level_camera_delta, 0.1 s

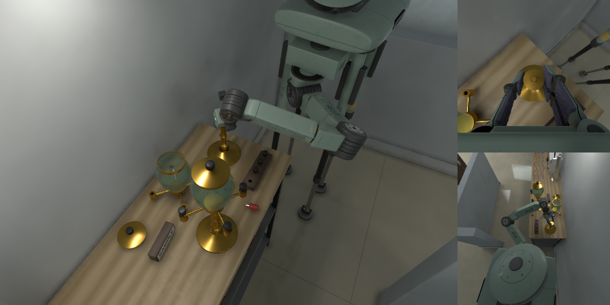R -32 760 784, -17 84 52, 95 0 30, 34. Base. Camera 922, -1 76 65, 100 1 0

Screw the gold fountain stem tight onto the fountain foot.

R499501501500553500493 B500500500
